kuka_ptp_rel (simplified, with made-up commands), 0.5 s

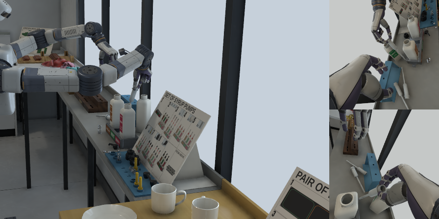R joints 88 16 -69 52 105 -69 -19, 684 -1 229, -17 24 -96, 56 82 11, 16, tips 14 32 124, 23 62 125, 6 65 126, -10 41 58, -22 41 53. L joints 108 50 -92 88 109 -66 -11, 600 199 281, -1 0 -100, -64 77 0, 46, tips 15 -16 124, 24 -77 125, 6 -77 126, -10 -40 66, -21 -40 59. Torso joints 631. Base. Camera 44 -1988 659, 36 90 -25, 93 -36 4

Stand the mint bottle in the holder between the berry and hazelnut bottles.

R: PTP_REL {A1 7.86, A2 -1.79, A3 1.27, A4 -5.30, A5 1.96, A6 -6.56, A7 0.84}
R: GRIP(1.5)
R: SET_index({index_x -0.1, index_y -1.4, index_z -0.1})
R: SET_ring({ring_x -0.6, ring_y 2.5, ring_z -2.2})
R: SET_little({little_x -0.2, little_y 0.9, little_z -1.6})
L: PTP_REL {A1 -0.12, A2 0.04, A3 -0.08, A4 0.19, A5 -0.14, A6 0.20, A7 0.09}
L: GRIP(45.7)
SET_torso({t1 1.8})
